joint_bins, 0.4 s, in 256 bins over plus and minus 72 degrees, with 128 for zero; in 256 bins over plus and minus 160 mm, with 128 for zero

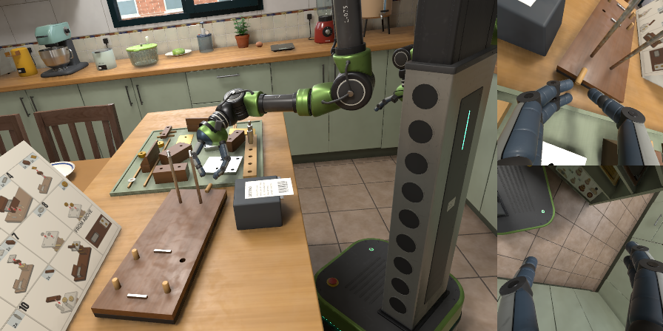R joints 3 -53 126 0 -88 0, 151 -224 856, 42 -2 -91, 91 -4 42, 126, tips 0 -75 146, 12 74 147, -12 74 147. L joints 29 -14 101 -70 -65 -141, 254 539 921, -50 54 -68, 49 82 30, 21, tips 0 20 145, 12 -18 147, -12 -18 146. Torso joints 737. Base. Camera -510 947 1386, 72 -51 -47, -62 -77 -11

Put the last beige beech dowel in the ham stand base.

128 128 128 128 128 128 255 128 128 128 128 128 128 128 128 128 135 127 123 126 138 131 43 128 128 128 128 128 128 128 128 128 128 128 128 128
